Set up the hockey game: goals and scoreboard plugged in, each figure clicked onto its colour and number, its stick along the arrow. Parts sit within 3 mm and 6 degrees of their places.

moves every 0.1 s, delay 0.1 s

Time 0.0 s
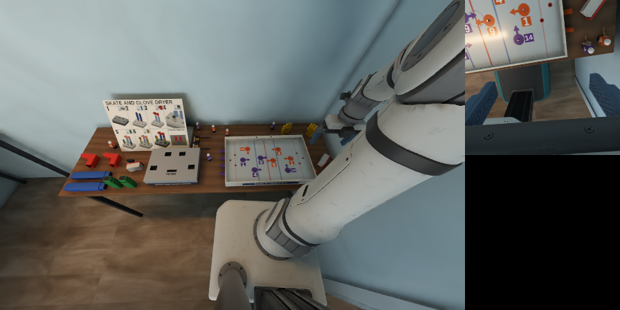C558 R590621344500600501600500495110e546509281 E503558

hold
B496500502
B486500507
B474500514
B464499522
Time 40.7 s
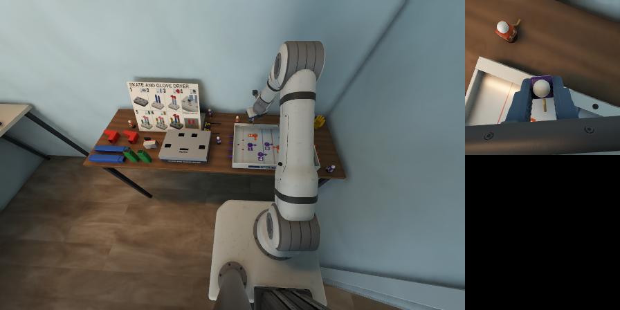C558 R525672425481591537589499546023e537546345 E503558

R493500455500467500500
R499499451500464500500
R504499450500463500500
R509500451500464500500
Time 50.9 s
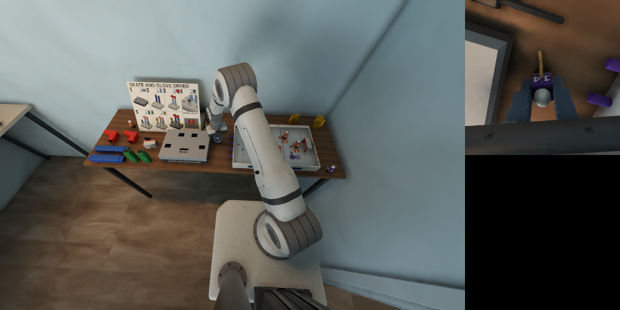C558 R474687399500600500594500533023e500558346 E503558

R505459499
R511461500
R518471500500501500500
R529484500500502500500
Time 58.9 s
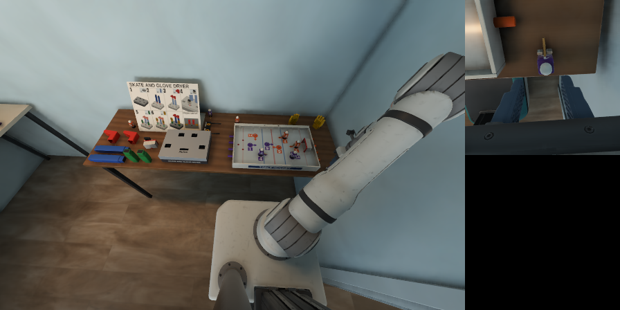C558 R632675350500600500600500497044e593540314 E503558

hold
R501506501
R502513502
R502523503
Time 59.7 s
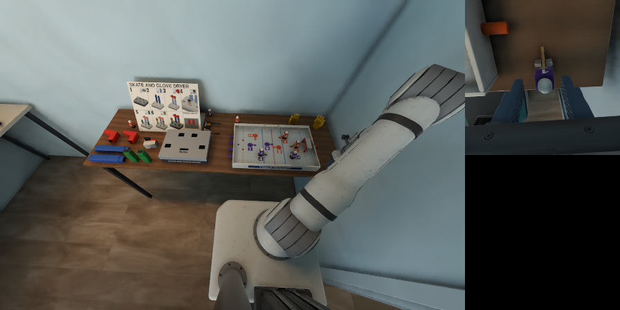C558 R633688351500600500600500497044e598550319 E503558

R500511500
R500506500
hold
R500500500
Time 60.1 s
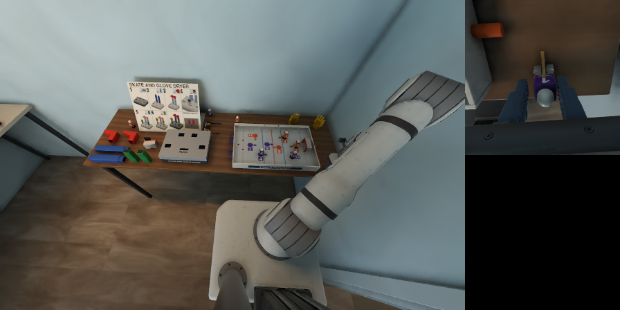C558 R633692351500600500600500497034e599552320 E503558

R500500500500500500466
hold
hold
hold
hold
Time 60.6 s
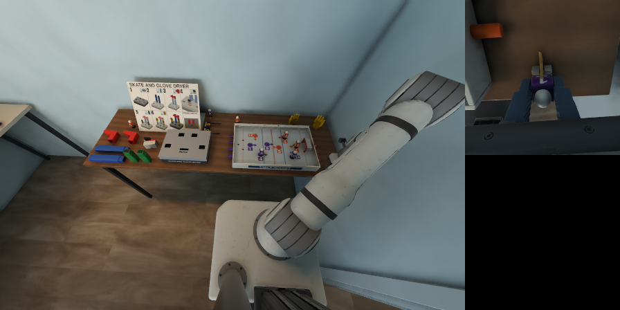C558 R633692351500600500600500497023e599552320 E503558

hold
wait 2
R500491500
R500480500
R500465500
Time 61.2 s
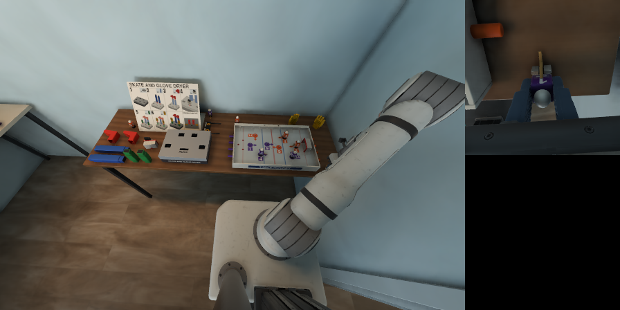C558 R633689351500600500600500497023e598549319 E503558

R497455500
R488451504500502500500
R475453508500506500500
R460463514500513500500
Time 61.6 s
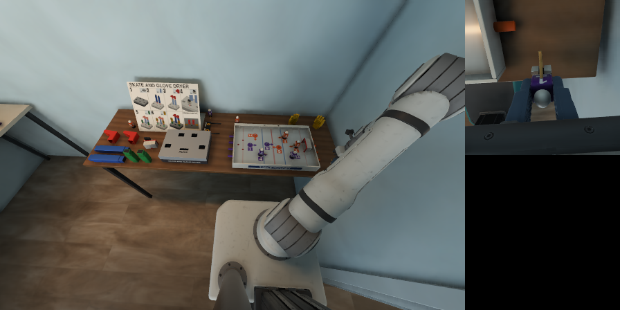C558 R630671352501600500600499495023e587536314 E503558

R448475519500519501500
R441487522500525501500
R438495523500529500500
R438499523500531500500
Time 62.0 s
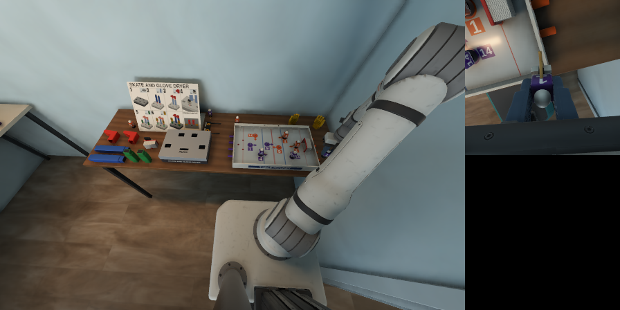C558 R608662360501600500594499466023e572529316 E503558

R438500523500532501500
R438500523500532501500
R437500523500531500500
R437501523501531500500
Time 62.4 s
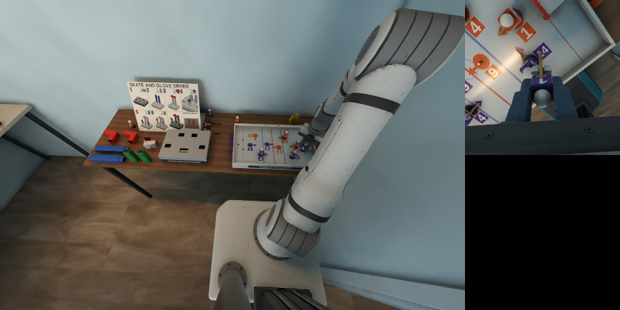C558 R582662369501600499569499428023e559527321 E503558

R438501523501532501500
R438500523501532501500
R438500523500531500500
R438502523500529500500
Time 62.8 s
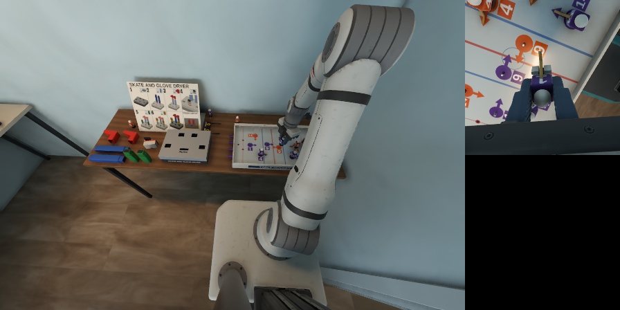C558 R556662378500600500530500405023e545528326 E503558

R441506522501526501500
R447511520501519501500
R455517518501512501500
R465525514500506500500
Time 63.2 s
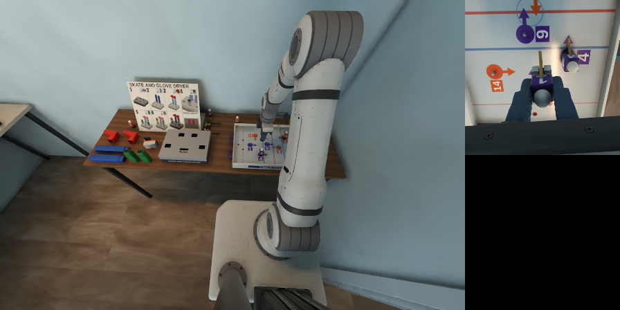C558 R532665387500600500498500400023e533532332 E503558

R475531510
R486528505
R494520502
R499510500
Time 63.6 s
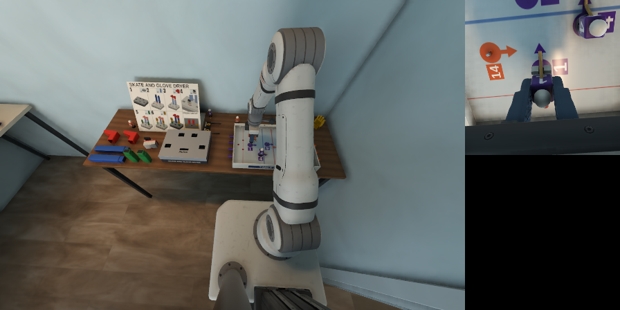C558 R523677390500600500494500400023e529540340 E503558

hold
R500500500
hold
R500500500
R500502500501500500500
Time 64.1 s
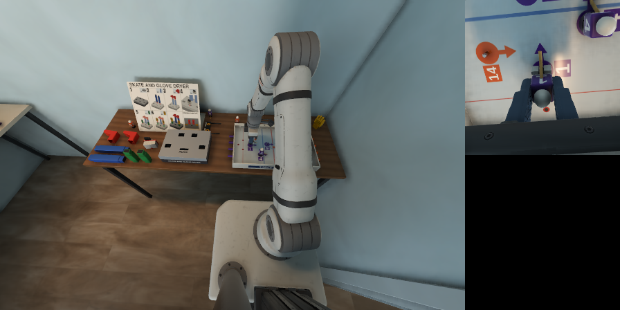C558 R523678390500600500495500400023e529541341 E503558

R500504500
R500505500
R500505500
R500505500
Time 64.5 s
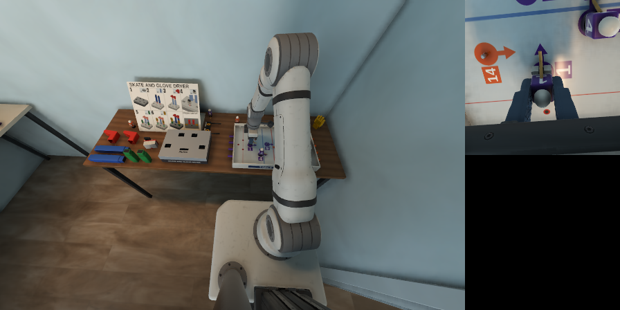C558 R523680390500600501494501400023e529542341 E503558

R500505500
R500506500
R500506500
R500506500
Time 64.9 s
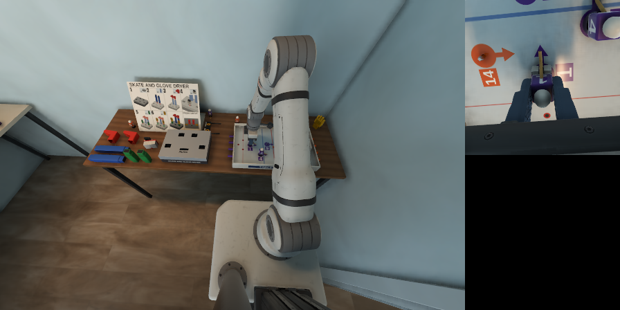C558 R523682390500600501494501400023e529544343 E503558

R500505500
R500505500
R500506500
R500509500500500500500
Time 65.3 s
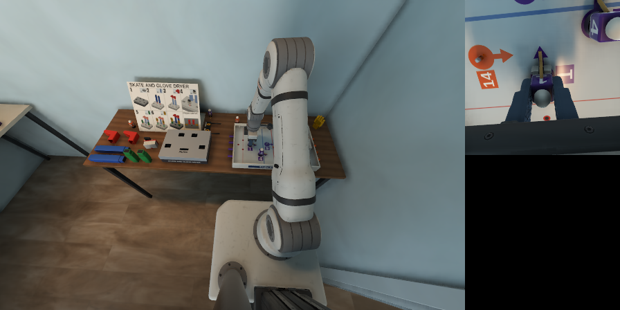C557 R523683391500600501495501400023e529545344 E503558

R500500501
hold
hold
hold
